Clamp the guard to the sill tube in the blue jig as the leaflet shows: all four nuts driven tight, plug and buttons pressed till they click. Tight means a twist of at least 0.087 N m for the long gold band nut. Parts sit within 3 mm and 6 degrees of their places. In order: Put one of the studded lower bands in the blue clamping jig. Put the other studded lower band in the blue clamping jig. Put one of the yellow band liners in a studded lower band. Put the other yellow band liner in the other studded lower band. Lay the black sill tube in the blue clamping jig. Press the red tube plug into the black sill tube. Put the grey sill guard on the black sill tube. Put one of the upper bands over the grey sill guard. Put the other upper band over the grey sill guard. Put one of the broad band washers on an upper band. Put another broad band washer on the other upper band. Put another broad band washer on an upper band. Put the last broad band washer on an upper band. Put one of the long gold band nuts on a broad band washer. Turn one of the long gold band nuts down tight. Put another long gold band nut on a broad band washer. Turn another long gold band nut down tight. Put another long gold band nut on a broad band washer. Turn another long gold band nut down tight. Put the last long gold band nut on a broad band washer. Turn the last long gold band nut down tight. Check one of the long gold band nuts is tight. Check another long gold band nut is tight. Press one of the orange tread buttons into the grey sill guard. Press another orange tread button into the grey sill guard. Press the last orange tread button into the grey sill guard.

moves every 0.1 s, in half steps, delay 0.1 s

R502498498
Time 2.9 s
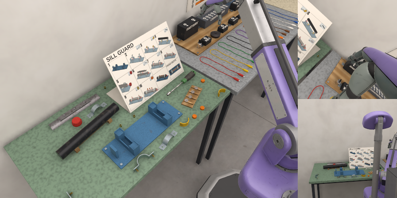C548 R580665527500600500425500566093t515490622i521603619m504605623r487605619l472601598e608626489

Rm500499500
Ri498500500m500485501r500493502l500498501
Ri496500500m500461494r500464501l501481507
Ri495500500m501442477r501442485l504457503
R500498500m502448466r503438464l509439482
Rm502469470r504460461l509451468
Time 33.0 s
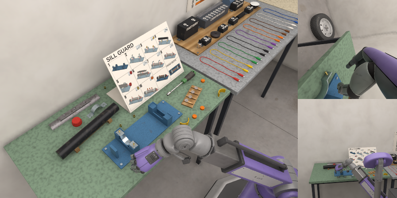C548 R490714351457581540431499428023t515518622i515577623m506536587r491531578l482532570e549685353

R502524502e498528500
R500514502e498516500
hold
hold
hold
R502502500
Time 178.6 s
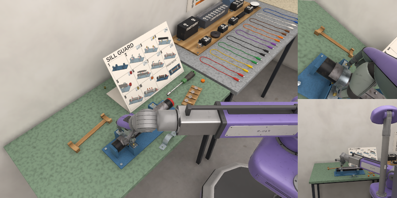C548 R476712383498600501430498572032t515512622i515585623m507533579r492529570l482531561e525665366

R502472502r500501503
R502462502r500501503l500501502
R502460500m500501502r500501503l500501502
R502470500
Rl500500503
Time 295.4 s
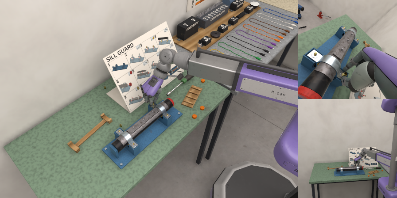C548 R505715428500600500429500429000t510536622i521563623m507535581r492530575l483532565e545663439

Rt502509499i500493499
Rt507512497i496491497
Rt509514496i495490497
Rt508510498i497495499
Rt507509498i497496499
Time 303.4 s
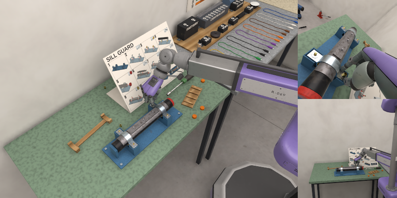C548 R505715428500600500429500429000t505537623i527559622m506536581r492530575l483532565e545663439

Rt510511497i496494498
hold
Ri498496499
Rt507510496i497495498
Rt507511496
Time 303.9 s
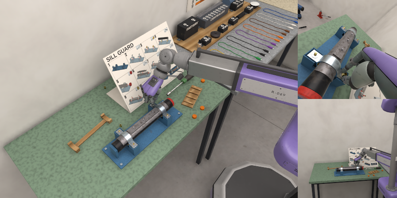C548 R505715429500600500429500429000t510539623i522556621m507537581r492530575l483532565e545663439

Rt507511496i497494498
Rt507511496i497493498
Rt507512495
hold
Rt502501499i499502500
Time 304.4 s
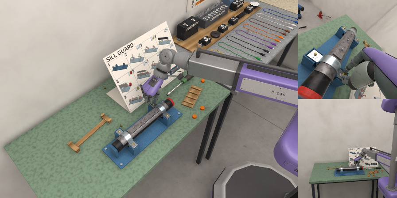C548 R505715428500600500429500429000t514538623i517558622m507536581r492530575l483532565e545663439

Rt501498499i499504501
Rt501497499i499506501
Rt498498499i501504501
Rt494500500i506501501
Rt490503500i509497500
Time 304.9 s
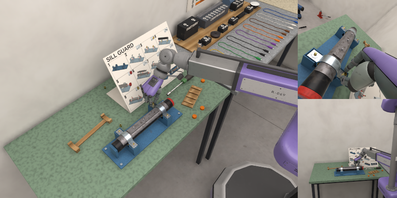C548 R505715429500600500429500429000t516536622i516564623m507535581r492530575l483532565e545663439

Rt490505500i510495499
Rt495506500i505494499
Rt501509499i499493499
Rt507512498i496491498
Rt508514497i495490497
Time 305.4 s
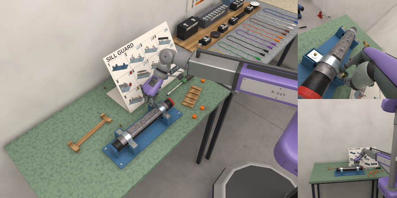C548 R505715428500600500429500429000t506538623i526558622m506537581r492530575l483532565e545663439

Rt508510497i497495498
hold
Rt508510497i498496499
Rt507511496i497495498
Rt508511495i497494498
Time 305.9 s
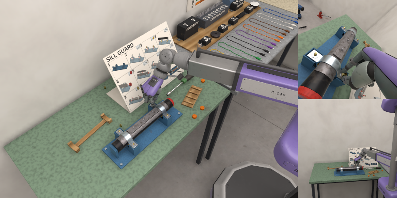C548 R505715428500600500429500429000t510539623i522556621m507537581r492530575l483532565e545663439

Ri497493498
Ri498492498
Rt506512495
hold
Rt503509496i500494498
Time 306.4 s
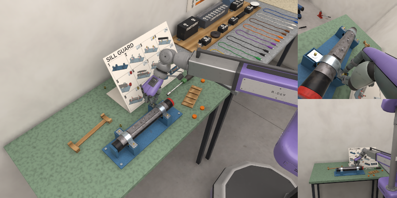C548 R505715428500600500429500429000t514538623i518558622m507536581r492530575l483532565e545663439

Rt502502498i499502500
Rt501497499i498506501
hold
hold
Ri501502500
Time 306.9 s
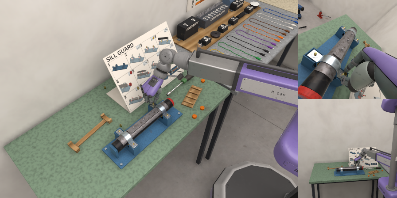C548 R505715429499600500429500429000t515536622i516563622m507535581r492530575l483532565e545663439

Rt499499500
Rt500499500i500499500
Rt500498500m500500503r500500501l500500501
Rm500501506r500501503l500500505
hold
R502498500500492500500t500497500i500501500l500501505
R502498500500478500500
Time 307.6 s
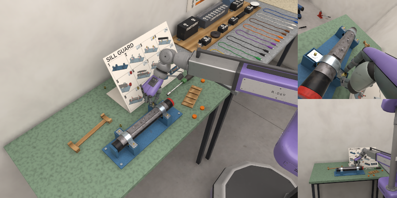C548 R505715428500600500429500429001t515533622i516563622m507536586r492531577l483532568e545663439

R502498502500466500500
R502498502500460500500
R502498502500460498500
R502498502500460498500
R502500502500460498500
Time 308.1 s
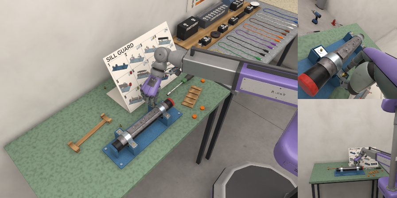C548 R505715428500600500449500414004t515531622i516564623m507536587r492531579l482532570e539663443

R502500500498460500500
R500500500498460500500
R500498502500460500500
R502498502500460498500
R502498500500460498500
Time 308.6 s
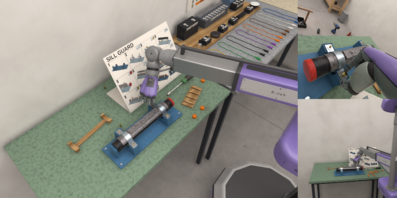C548 R505715429500600500481500402004t515531622i516564623m507536587r492531579l482532570e529664445

R502498500500468500500
R502498502500482500500
hold
hold
hold
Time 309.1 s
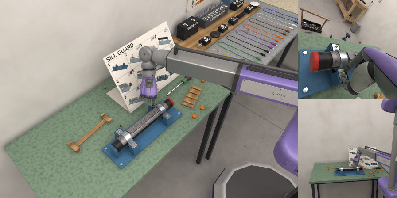C548 R505715429500600500503500400004t515531622i516564623m507536587r492531579l482532570e523664446

Rt500501501i500499500
Rt500505500i501495499
Rt500505500
Rt500505500i500496499
Rt500504500i499507501
Rt500504500
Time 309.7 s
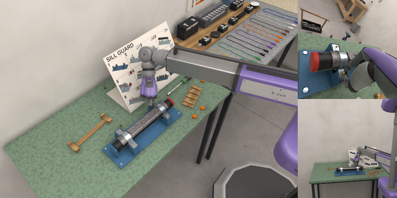C548 R505716429501600500502500400000t515536622i516561622m507536587r492531579l482532570e523664446

Rt500504500
Rt500502500
Rt501510496i501489498m500499498r500500498l500500499
Rt503523488i504475493m500498496r500499496l501499497
Rt505534479i507463485m500498496l501499496
Ri506469486m500498496r500499496l501499496
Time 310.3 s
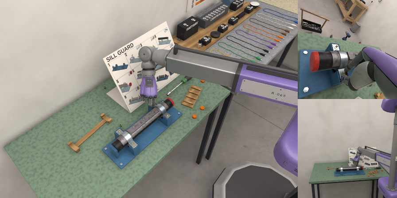C548 R505716429501600500502500400000t515540621i516561622m506536586r492531577l482532569e523664446

Rt505535479i506466484m500498496r500499496l501499496
Rt504529484i505473489m500498496r500499496l501499496
Rt503522490i503482494m500498496r500499496l501500496
Rt503519492i502486496m500498496r500499496l501500496
Rm500498496r500499496l501500496
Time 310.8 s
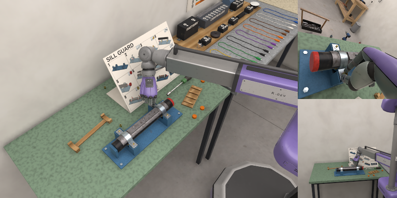C548 R505716429501600500502500400000t515540621i516559622m506535583r492529572l483531562e523664446

Rt503521491i503483495m500499496r500499496l500500497
Rt502519492i502486496m501499496r500499496l500500497
Rm501499496r500500496
Rt502520491m501499496
hold
Rm500499496r500501498
Rm500499496
hold
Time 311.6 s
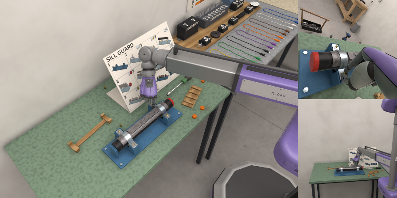C548 R505716429501600500502500400000t515540622i516559622m507534575r492529565l483531556e523664446

Rt503520491m500499496r499500498
Rm500499496
hold
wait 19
R502498500500506500500
R502498500500514500500
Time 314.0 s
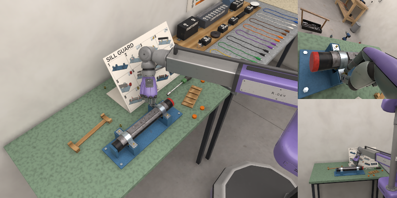C548 R505716429501600500502500400000t515540622i516559622m507532571r492528564l483531556e523664446

R504498499500518500500
R504498499500520502500
R504498499500518502500
R502498500500518500500t505524488i503483494m500500499
R502498500500518500500t506528485i504479492
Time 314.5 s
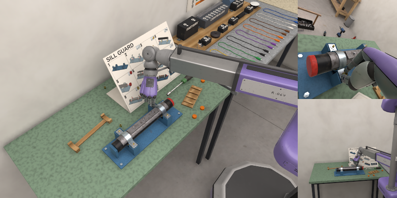C548 R505716429500600500488500401000t515540622i516559622m507532571r492528564l483531556e527664446

R502498500500520500500t506531482i505475490
R504498499500518502500t505533480i505471488
R504496499498518502500t506536477i507467485
R504496497498518500500t506536476i507465483
R504496497500520500500
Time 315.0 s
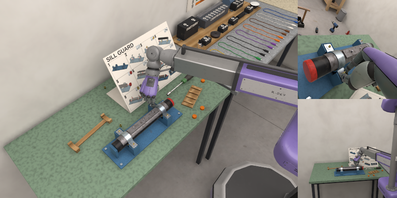C548 R505716429500600500472500404000t516542621i516560622m507533570r492528564l483531556e531664445

R502498498500518500500
R504496497500518502500
R502496498500518502500
R504496497500518500500
R502498498500518500500
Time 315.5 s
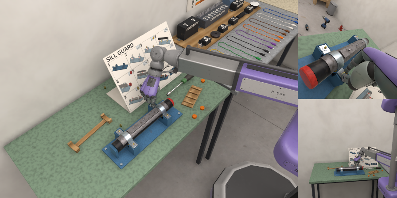C548 R505716429500600500458500409000t516542621i516560622m507533570r492528564l483531556e535664444

R502498500500518500500
R502496500500520502500
R502496500500520502500
R504498497500518500500
R502498498500518500500
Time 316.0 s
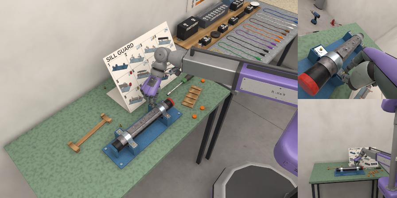C548 R505716429500600500444500417000t516542621i516560622m507533570r492528564l483531556e540664443

R502496498500518500500
R502496498500518500500
R502498500500518500500
R502498500500518502500
R502496498500520502500
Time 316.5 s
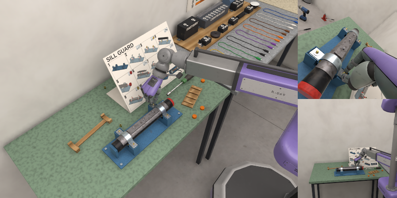C548 R505716429501600499432500426000t516542621i516560622m507533570r492528564l483531556e543664441

R502496498500520500500
R502498498500518500500
R502498500500518500500
R502496498500518502500
R502496498502520502500
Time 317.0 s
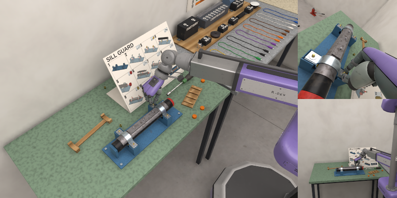C548 R505716429500600499420500439000t516542621i516560622m507533570r492528564l483531556e548664438

R502498498502518500500
R502498500500518500500
R500496500500518500500
R502496500500520502500
R502496498500518500500
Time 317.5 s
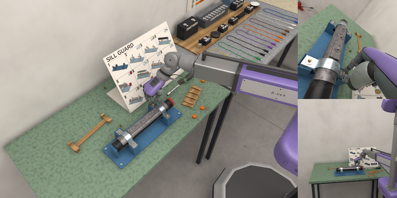C548 R505716429500600500413500451000t516541621i516560622m507533570r492528564l483531556e550664435

R502498500500518500500
R500498500500518500500
R500496500500520502500
R502496500500520502500
R500498500500518500500
